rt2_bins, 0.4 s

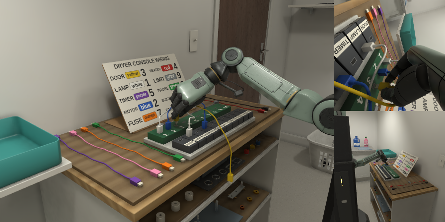R 156 -597 949, -4 -61 -79, 99 -12 4, 3, tips 20 41 149, 22 72 151, 8 54 75, -14 52 67. Base. Camera 884 -50 1267, -73 -60 -32, -63 77 0

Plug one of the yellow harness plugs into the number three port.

0 128 129 125 129 127 131 255 128 128 128 128 128 128 128 128 128 128 128 128 128 128 128
